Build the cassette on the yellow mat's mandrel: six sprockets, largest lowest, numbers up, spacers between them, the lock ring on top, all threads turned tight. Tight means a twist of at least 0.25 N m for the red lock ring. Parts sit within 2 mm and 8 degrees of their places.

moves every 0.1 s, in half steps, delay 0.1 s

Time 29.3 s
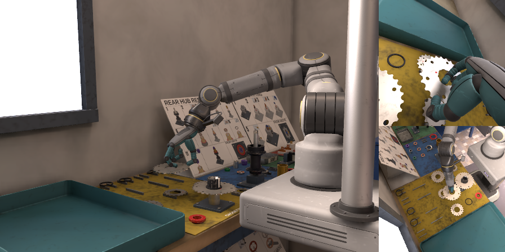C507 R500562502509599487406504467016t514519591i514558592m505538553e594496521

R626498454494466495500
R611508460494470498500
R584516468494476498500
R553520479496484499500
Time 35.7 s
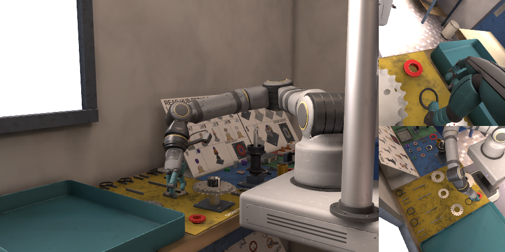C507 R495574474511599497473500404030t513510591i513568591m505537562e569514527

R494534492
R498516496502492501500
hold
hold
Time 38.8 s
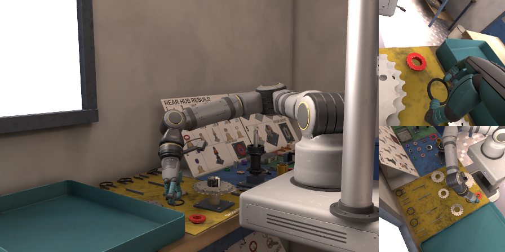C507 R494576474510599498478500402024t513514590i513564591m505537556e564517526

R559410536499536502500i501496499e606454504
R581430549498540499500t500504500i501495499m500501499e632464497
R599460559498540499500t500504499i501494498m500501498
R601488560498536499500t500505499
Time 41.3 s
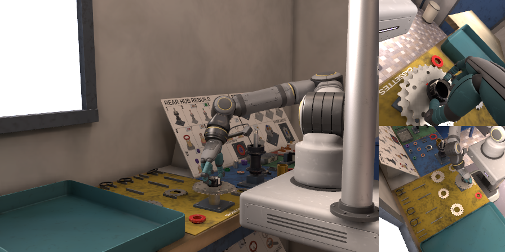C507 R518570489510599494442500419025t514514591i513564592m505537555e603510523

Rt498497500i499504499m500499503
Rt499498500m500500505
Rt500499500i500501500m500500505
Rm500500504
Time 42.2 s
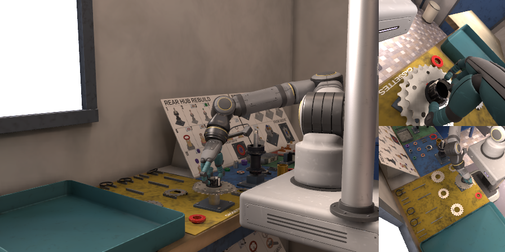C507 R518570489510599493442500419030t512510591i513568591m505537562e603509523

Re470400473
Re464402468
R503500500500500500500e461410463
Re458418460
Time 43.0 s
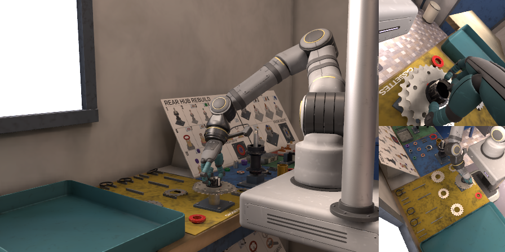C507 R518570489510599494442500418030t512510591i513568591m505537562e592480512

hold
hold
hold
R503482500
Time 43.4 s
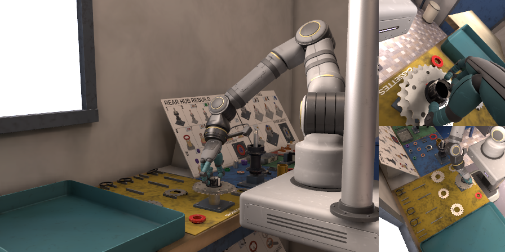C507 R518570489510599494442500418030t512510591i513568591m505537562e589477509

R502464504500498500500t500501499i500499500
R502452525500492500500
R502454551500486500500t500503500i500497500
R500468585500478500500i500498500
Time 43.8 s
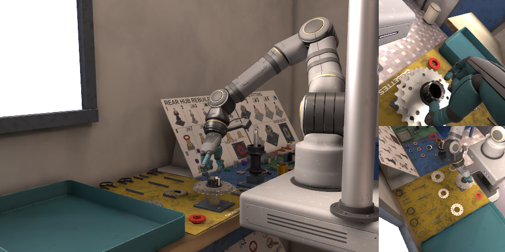C507 R518564491510599494444501417028t513511590i513568591m505537562e591475507

R500484609500470500500i500498500
R500506622500466500500
R502526623503464500500t501503499i501496499m500500499
R500550617503464500500t501502500i500499500m500500501
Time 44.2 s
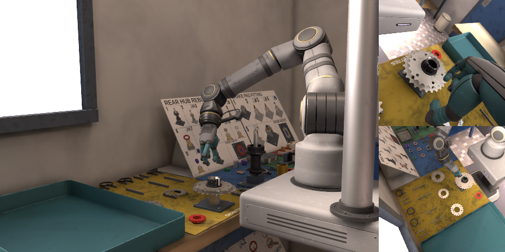C507 R518562509510599495459500409025t513513591i513565591m505537562e589480512

R499568608504464498500i500498500m499500500
R500574601503464497500m500500501
R499572595503466497500t500499500
R500556578501472498500t500502499i501496499m500500499
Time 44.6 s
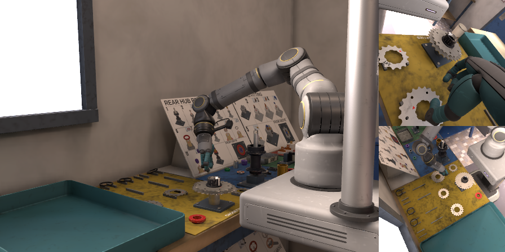C507 R517572528512599498479501402022t513515591i514563591m505537562e580493521

R500540560503480500500t500500499i500499500m500499500
R502522535503488500500t500503500i500498500m500500499
Rt500501501i499502501m500500501
hold
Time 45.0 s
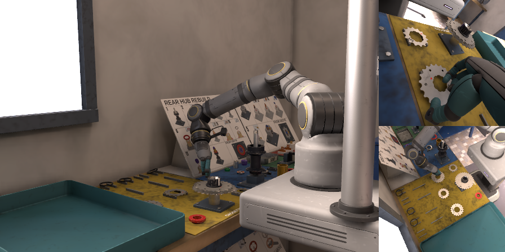C507 R517579538512599500491501400019t513517590i514561591m505536562e572503525

Ri500501500
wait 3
R498510499
R497522497
R497528497
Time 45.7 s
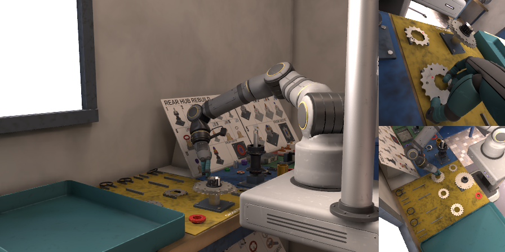C507 R517580538512599500491502400020t513517591i514562591m505536563e572504525

R498526499
R501516498
hold
hold
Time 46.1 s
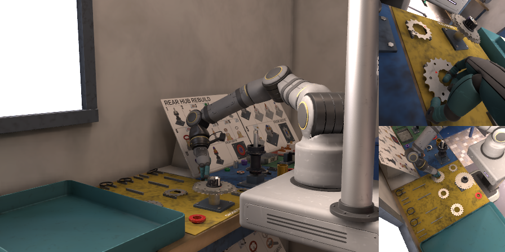C507 R517584538513599500491501400020t513517591i514562591m505536563e570506525

Rt501503499i500497500
Rt501505499i500495500
hold
Ri500495500
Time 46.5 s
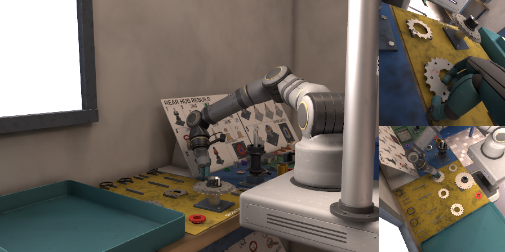C507 R517584538512599500491502400015t514520590i514558591m505536563e571506525

Rt500502500i500495500
Ri500501500
Rt499499500i500499499m500500499
Rt500501499i501496498m500500498
Rm500500497
R500498500t501503499i501496499m500500497
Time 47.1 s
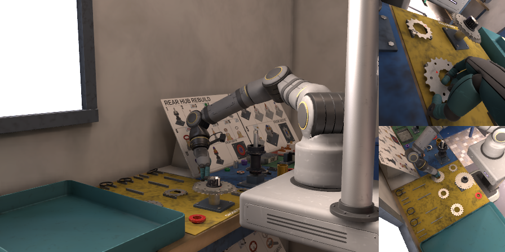C507 R517584538512599500491502400012t514522590i515556591m505536561e571506525

R502496501m500500497
R503494500t500503499
R501490498i500496499m500500498
R501486498t500504499i500494499m500500498
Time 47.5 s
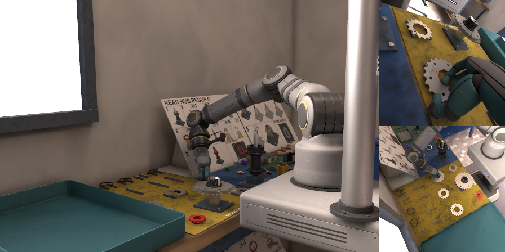C507 R517584538512599500491502400011t515522590i515556591m505537558e570506525

R501482498
R501478498t500505498m500500498
R501478498
R501484498
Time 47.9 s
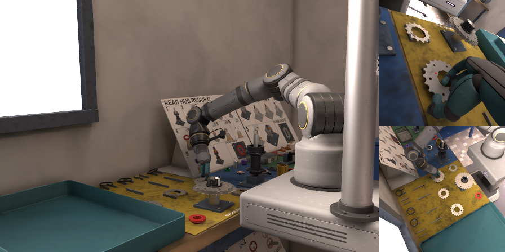C507 R517581538512599501491502400011t514523590i514555592m505537556e571505525

Ri501494496m500501498
hold
hold
hold
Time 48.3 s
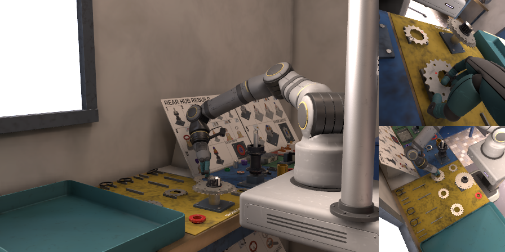C507 R517580538512599500491502400011t514523590i514556592m505538554e571504525

R503480487500510500500
R507462472500520500500
R510438456500532500500
R512426445499540502500
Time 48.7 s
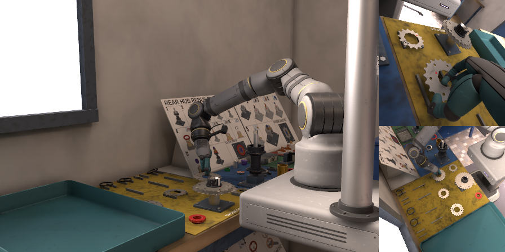C507 R517576536512599500484502401011t514523590i514556592m505538553e573501524

R511424436499546502500i501493497m500500499
R515430429498548499500
R515448419497548497500e561432452
R517466410497546497500
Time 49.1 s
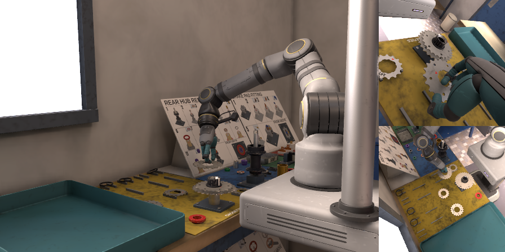C507 R519564525512599497459502409011t514523590i514555592m505538553e584488518

R518484403497546497500
R520496397497548497500
R520502394497548497500
R520506397497546497500
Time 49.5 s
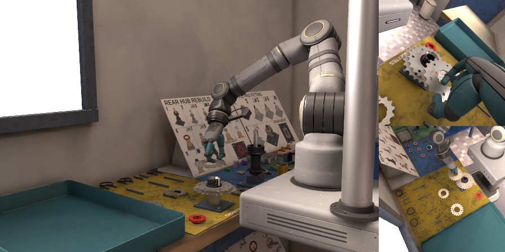C507 R522561508512599493436502424011t514523590i514555592m505538553e593477508

R516514415497540497500
R513522438498532499500
R508518465498520499500
R504510483
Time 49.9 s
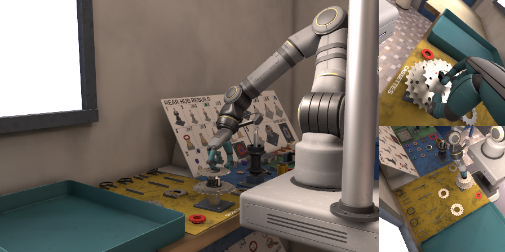C507 R524563495512599489420503440011t514523590i514555592m505538553e597470498

hold
hold
hold
R501504498503500500500
R500508497504500498500
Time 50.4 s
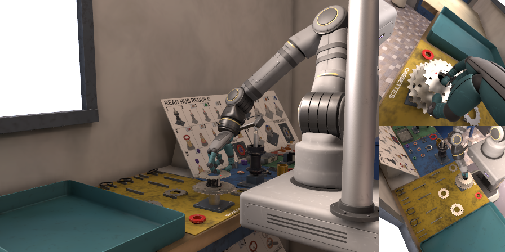C507 R524564493512599488418503442011t514523590i514555592m505538553e597469497

R500510497t500504499
R501506498
R503504500i501494498
hold
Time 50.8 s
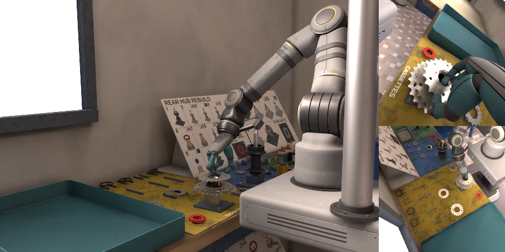C507 R524566493513599490419505442011t514522591i514555592m505538553e596469498

R503502500
hold
hold
hold
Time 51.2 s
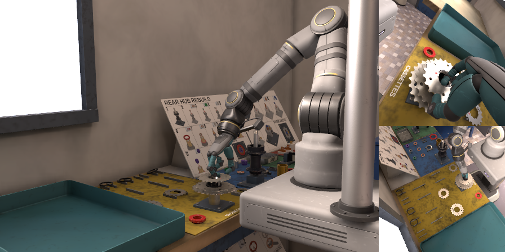C507 R524566493512599490419504442011t514522591i514555592m505538553e596469498

Rt500502499i500497499
Rt501500500i500499500
Rt500499500i500501500
Rt500498500i500502500
Rt499497501i499503500
Rt499496500i499504500
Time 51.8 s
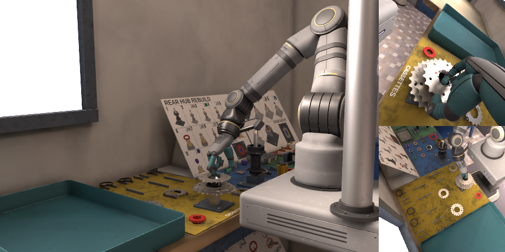C507 R524566493512599490419504442014t514521591i514556592m505538553e596469498

Rt499495500i499508500m500499504
Ri499508499m500500505
Rt500498499m500500505
Ri500501500m500500505
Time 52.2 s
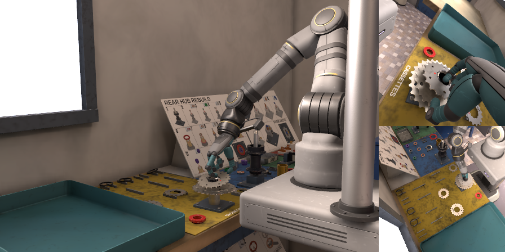C507 R524566493512599490419505442022t513516591i513564591m505537557e596469498

Ri500499500m500500504
Rm500500504
Ri500499500
hold
hold
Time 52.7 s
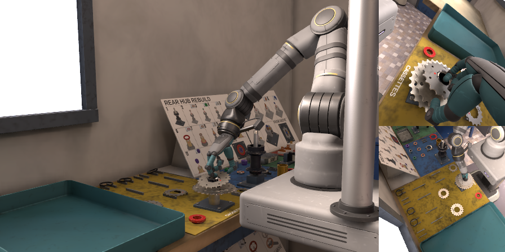C507 R524566493512599490419505442022t513515590i513563591m505537562e596469498

R503486500
R505476504t500499500i500501500
R513476513499500504500
R519486524499500507500
R523498529500500510500
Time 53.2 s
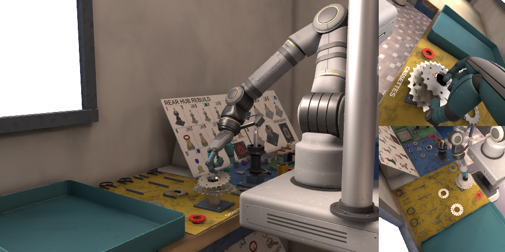C507 R525564494512599490419504442023t513515590i513564591m505537562e598469496

R521504528
R516512518501500506500
R510516510
R506520505
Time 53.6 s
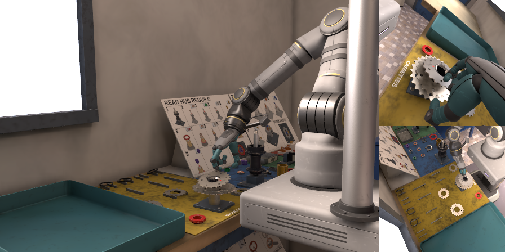C507 R528564499507599490418500442024t513515590i513564591m505537562e602471497

R504518501
R504514501
hold
hold
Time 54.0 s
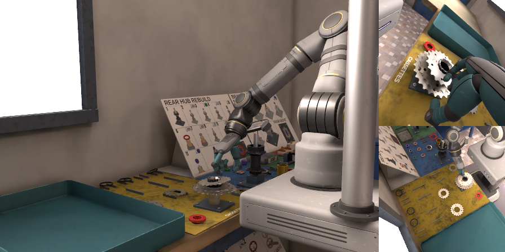C507 R529567500507599490418500442024t513515590i513564591m505537562e602472499

hold
R501480498
R496464499500504500500t500499500
R474460500501516498500
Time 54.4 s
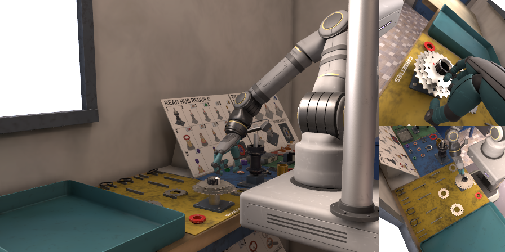C507 R528566500507599490418500442024t513515590i513564591m505537562e602472499

R450470500503530500500i500501500
R431482502504540501500
R424492504504544501500t500499500i500501500
R421496505504546501500
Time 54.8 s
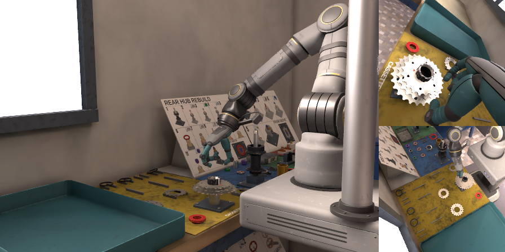C507 R520561500506599491410501457025t513514590i513565591m505537562e599469495

R418498505504546501500i500501500
R418500505504546501500
R420500506504546501500t500499500
R423504512503546503500
